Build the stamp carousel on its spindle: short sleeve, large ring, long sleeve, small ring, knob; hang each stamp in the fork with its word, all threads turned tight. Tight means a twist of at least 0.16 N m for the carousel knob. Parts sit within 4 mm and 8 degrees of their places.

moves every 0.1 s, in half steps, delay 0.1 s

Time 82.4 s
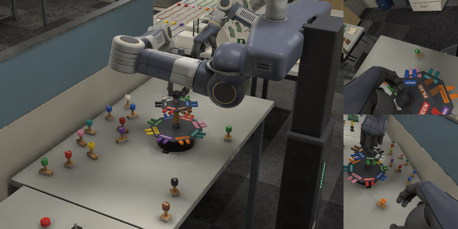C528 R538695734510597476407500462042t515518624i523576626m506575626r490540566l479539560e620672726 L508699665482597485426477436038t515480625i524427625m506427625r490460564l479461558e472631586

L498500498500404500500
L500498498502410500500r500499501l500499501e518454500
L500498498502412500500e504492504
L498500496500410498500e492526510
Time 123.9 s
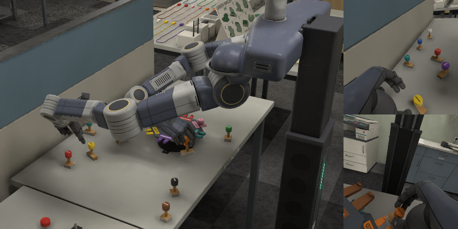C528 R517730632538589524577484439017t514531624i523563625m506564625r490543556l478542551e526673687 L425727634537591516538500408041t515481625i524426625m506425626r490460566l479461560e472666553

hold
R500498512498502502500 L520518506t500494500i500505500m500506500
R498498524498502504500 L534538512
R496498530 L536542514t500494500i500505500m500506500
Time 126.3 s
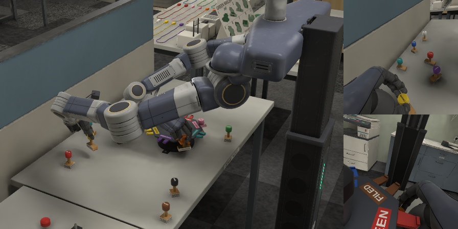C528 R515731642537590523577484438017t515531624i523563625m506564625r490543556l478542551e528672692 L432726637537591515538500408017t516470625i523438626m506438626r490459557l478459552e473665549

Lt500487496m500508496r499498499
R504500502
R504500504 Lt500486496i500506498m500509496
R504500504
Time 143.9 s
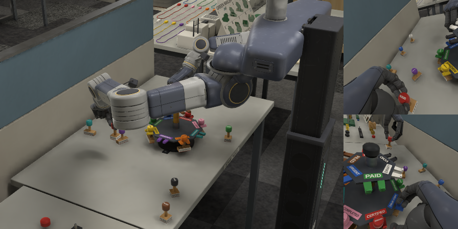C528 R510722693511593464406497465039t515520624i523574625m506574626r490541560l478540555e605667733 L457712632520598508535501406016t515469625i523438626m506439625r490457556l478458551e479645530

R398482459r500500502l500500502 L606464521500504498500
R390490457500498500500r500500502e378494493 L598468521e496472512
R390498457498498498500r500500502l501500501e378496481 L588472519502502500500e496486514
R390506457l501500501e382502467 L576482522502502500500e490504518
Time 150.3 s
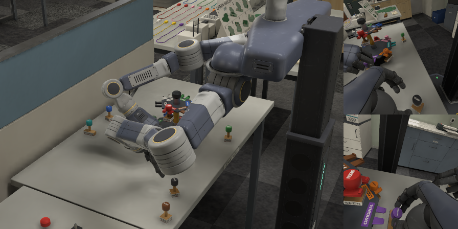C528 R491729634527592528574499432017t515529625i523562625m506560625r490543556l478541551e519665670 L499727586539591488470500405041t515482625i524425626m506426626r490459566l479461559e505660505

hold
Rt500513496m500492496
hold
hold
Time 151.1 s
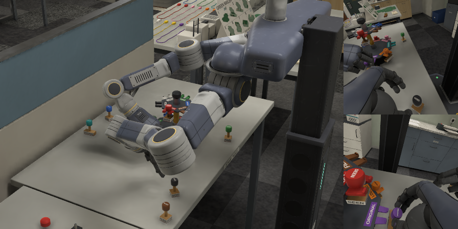C528 R491729635527592528573499432017t515529624i523562625m506560625r490543556l478541551e520665671 L499727586539591487470500405041t515482625i524425626m506426626r490459566l479461559e505660505

hold
R508498510498502504500 L518520496t500493500i500507500m500505500
R514498520496504504500 L534540492
R518500526 L538542492t500493500i500507500m500506500e520518492
R518500526 L532536492t500494500i500507500m500506500e516512494
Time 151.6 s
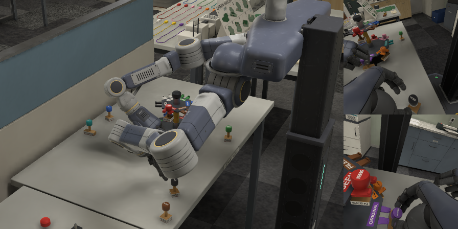C528 R492729637526593526572499431017t515529624i523562625m506560625r490543556l478541551e521665677 L502732585539591487470500405032t515477625i524430626m506430626r490459566l479461559e507662504

R516500524i500495499 L520520496t500494500i500507500m500506500e510508496
R514502520 Lt499494499i500507499m500506499e502504500
R510504516 L502500500t500499499i499503499m500506499
R506506510 Lm500503500
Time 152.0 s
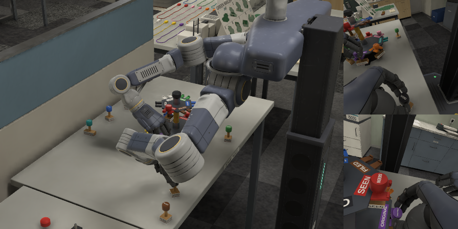C528 R496730642526593526572499431017t515529624i524562625m507560625r490543556l478541551e523666684 L506737584539591488470500405019t515471625i524437626m506437625r490459566l479461559e509664503

Lt501492498i499504499m500501499
R504500502500500502500 Lt501486497i499506499m500502499r500500498l500500498
Lt501483496i499508498m500504498r500500497l501500497
Lt501485496m500505498r500500497
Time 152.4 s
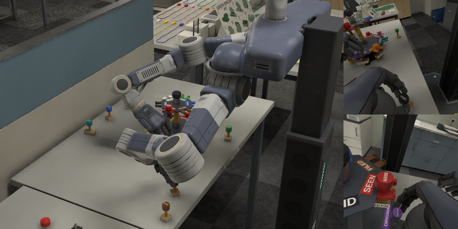C528 R496730643525593525572499431017t515529624i524562625m507560625r490543556l478541551e523666685 L506737584539591488470500405018t515471624i524438626m506438625r490459565l479461559e509664503

Li499509497r500500497l501499497
L502496502r500500497
L502478500l500500498
L502458500r500499497l500500498
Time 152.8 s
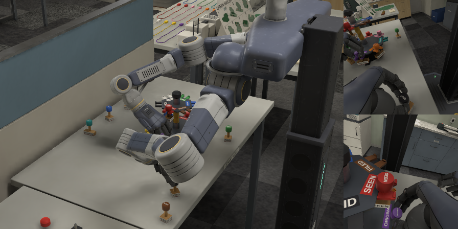C528 R496730643525593525572499431017t515529624i524562625m507560625r490543556l478541551e523666685 L506737584539591487470500405017t515470624i524438626m506438625r490459561l479460555e509664503

L502454500e500474494
L504460502r500499497l500499498e500478494
L504476502e498486498
hold
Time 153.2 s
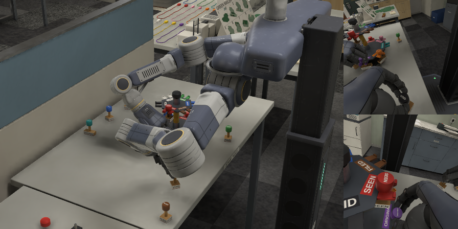C528 R496730643525593525572499431017t515529624i524562625m507560625r490543556l478541551e523666685 L506728584539591487470500405017t515470624i525438626m506438625r490458558l479460553e510659502

L502498500t502486496r500499499l500499499
hold
Rt502513497m499491496
hold
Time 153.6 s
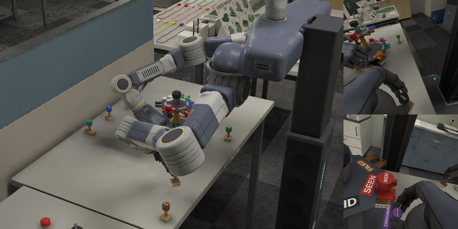C528 R496730643525593525572499431017t515529624i524562625m507560625r490543556l478541551e523666685 L506727584539591488470500405017t515470624i525438626m506438625r490458556l478458551e510658502

Rt501507498i499497499m500495498
R502496500t499500500i500499500m501500500
R502494500t500499500i500502500m500502500
R504494500t500498500i500503500m500503500
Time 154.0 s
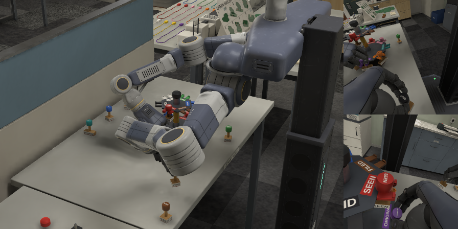C528 R496730643525593526572499431019t515528625i524562625m507561625r490543556l478541551e523666685 L506727584539591487470500405017t515470624i525438626m506438625r490457556l478458551e510658502

R500484496t500497500i500504500m500504500
R490468486t500493500i500507500m500509500r500499502l500499501
R482462474t500492500i500509500m500511500r500497503l501497503
R476468460r500498506l500498505
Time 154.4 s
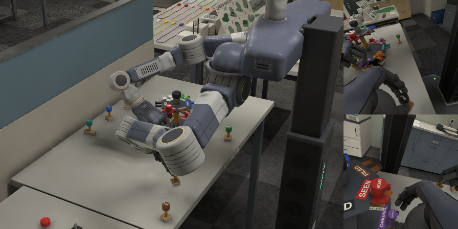C528 R494725641525593525572499431031t515523625i524569625m507568625r490542557l478541552e522665684 L506727584539591487470500405017t515470624i525438626m506438625r490457556l478458551e510658502

R474478468498506502500r500499504 L498496512
R476488496496514504500t500499500l500500502 L490488532500502500500
R476496536494524508500r500500502l501500502e508492536 L482480560500506500500
R476500574492534510500e522496574 L473472588500508500500
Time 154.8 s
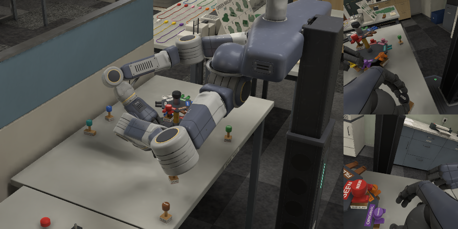C528 R488721636525594522567499426041t514518625i524574625m507574625r490540562l478539556e520662677 L504725588539591487469500405017t515470624i525438626m506438625r490457556l478458551e507659504

R475502598490542514500r500500502l501500502e533504596 L467466604500510502500
R475504606490548516500r500500502l500500502e545508600 L465464608500510502500
R475504608492550516500t501501500r500500502e555508592 L465464608502510500500
R475504608494550518500r500500502l500500501e554510580 L465464606502510500500
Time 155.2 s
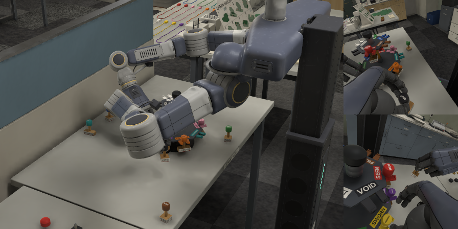C528 R481723660519598506534499406041t515518625i524574625m507574625r490540565l479539559e531663702 L495717614537591484460500408017t515470624i525438626m506438625r490457556l478458551e482659526

R473504608496550520500e560508572 L465464606500510500500
R473504608498550520500e554508560 L465464608500510502500t503486496m500506497
R475504608500548518500e554506550 L465464608502510502500
R475504606502548518500e552506542 L463464608502510500500
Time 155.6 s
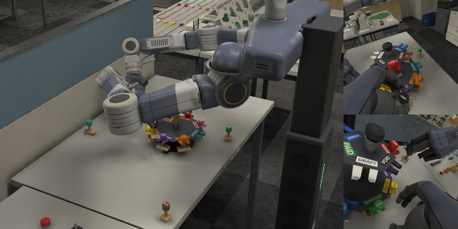C528 R475724681507600500502500400040t515519625i524574625m507574625r490540566l479539559e541664714 L488710635536591481454500411017t515470624i525438626m506438625r490457556l478458551e473657544

R473504604502550520500e546508536 L465466602500510500500
R473504604504550518500e544506528 L469468594500510502500
R475504604508550518500e538506524 L480474580502508502500
R473504602510550518500e534504520 L492486564502506500500
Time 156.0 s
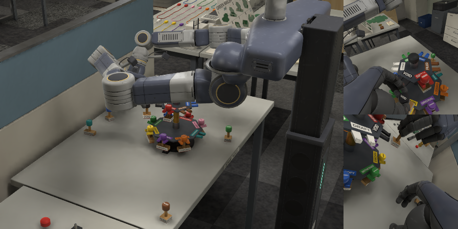C528 R468725705494600502464500407040t515519625i524574625m507574625r490540566l479539559e552666722 L480703657535591479447500415017t516470625i525438626m506439625r490457556l478458551e469653571

R473504598510548516500 L508498542500504500500
R473504592510544514500 L524510520
R478502576510538512500 L524512506
R484500552508528508500
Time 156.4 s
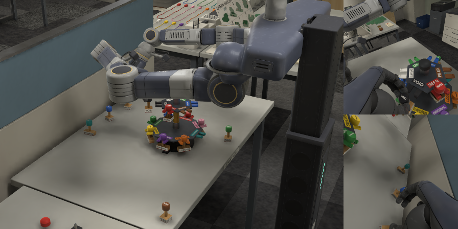C528 R461726727485598512434500425040t515519625i524574625m507574625r490540566l479539559e558667726 L483704665534591478445500416017t516470625i525438626m506439625r490457556l478458551e470653583

R492500530506516506500 L504502496
hold
R502498500502502500500
hold
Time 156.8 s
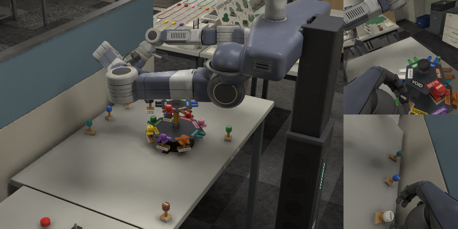C528 R460727733483597517426499432040t515519625i524574625m507574625r490540566l479539559e560667726 L483704665534591478445500416017t516470625i525438626m506439625r490457556l478458551e470654582

hold
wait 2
R500498494 L500498496
R500498492 L500498494
hold
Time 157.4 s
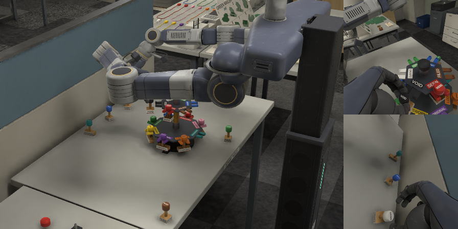C528 R459726733484597518426500433040t515519625i524574625m507574625r490540566l479539559e559667726 L483704665534591478445500416017t516470625i525438626m506439625r490457556l478458551e470654582

Lt501486496m500504498
hold
Rt500502500i500499500m500499500
R500512500t500506500i500495500m500495500 L508498498500502500500
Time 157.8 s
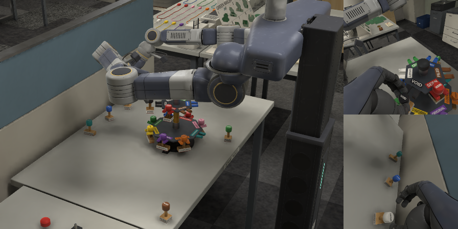C528 R459726732484597518426500432040t515519625i524574625m507574625r490540566l479539559e559667726 L483704665534591478445500416017t515470624i525438626m506438625r490457556l478458551e470654582

R496532502 L520498500502506500500
R494544504t500506500i500495500m500495500 L528498500502506500500e500496508
R494544506t500505500i500495500m500495500 L530498500
R496528504t500505500i500495500m500495500 L528500498
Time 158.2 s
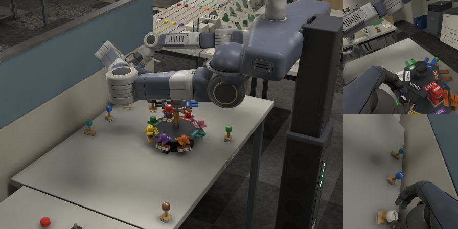C528 R458733733484597518426500432029t515525625i524569625m507569625r490540566l479539559e557670724 L487704665533591477443501418017t515470624i525438626m506438624r490457556l478458551e470654582

R500510498t500505500i500495500m500495500 L526504498
Rt500505500i500495500m500495500 L520506498
Rt500501500i499499500m500495500 L512506498
Rt500504498i499498499m500499499 L506504498
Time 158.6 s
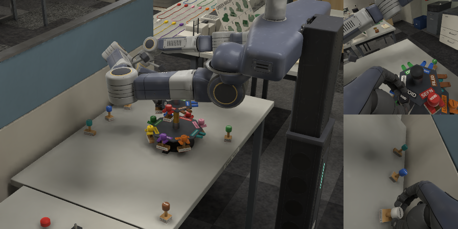C528 R457737734484597518426500432019t515529625i524564626m507563625r490540566l479539559e555672722 L492705665533592477443501418017t515470624i525438626m506438624r490457556l478458551e470654581

Rt500510497i499496499m499498499r500500498l500501499
R502498498t501512497r500500497l501500497
Ri499495499m500496499r500500497l501501497
Rt501509498i499494498m500495498r500500497
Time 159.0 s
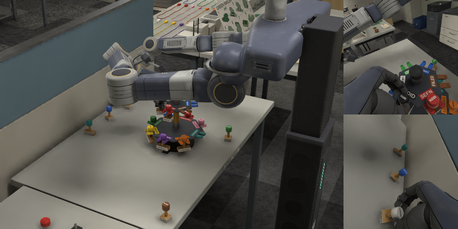C528 R457737734484597518426500432018t515531624i524564626m506563626r490540564l479539558e555672722 L492706665533591477443501418017t515470624i525438626m506438624r490457556l478458551e470655581

Rr500500497l501500498
R502486498r500500497l500500498e496488502
R502464498e500478508
R502452498t501511497r500500497l500500498e502476510
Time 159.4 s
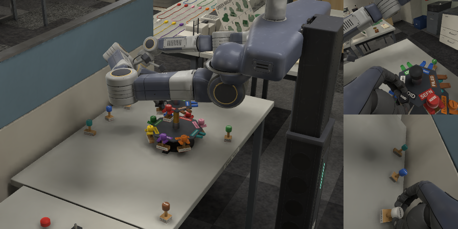C528 R458736734484597518426500432017t515531625i524563625m506563625r490540561l479540555e555671723 L492706665534591477443501418017t515470624i525438626m506438624r490457556l478458551e470655581

R502454498l500501498
R502466496r500501498l500501498
Rr500501498
Ri499494498l500501499
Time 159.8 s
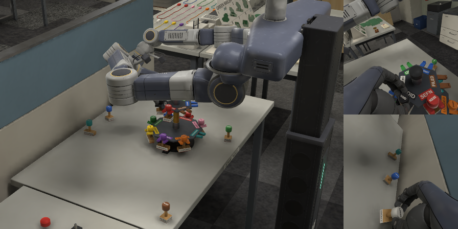C528 R457727734484597518426500432017t515531624i524563625m506563625r490540558l479541552e557666725 L492706665533591477443501418017t515470624i525438626m506438624r490457556l478458551e470655581

Rt501512497m500495498r499501499l500501499
Lt502487496m499504499
R510492488500504500500r500502499 L502498496t501494499i499504499m500502500
R522482472500512500500t501512496i499493498 L502496496t500501500i500499500m501500500
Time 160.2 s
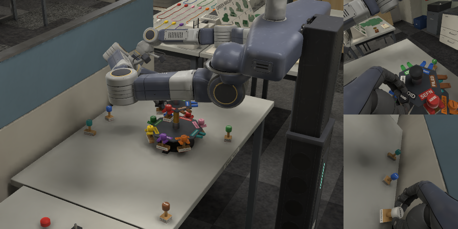C528 R458727734484597518426500433017t515531625i524564625m506563625r490542556l478542551e558666726 L492706665533591477443501418017t515470624i525438626m506438625r490457556l478458551e470655581

R536470456500522500500 L502492498t500502500i500498500m500498500
R548462440498530500500t501513496e564460534 L504492498t500502500i500497500m500497500
R554456430498534502500 L500488500t500503500i500496500m500496500
R558456422496536500500 L490476506t500508500i500491500m500492500r500501502l500501502
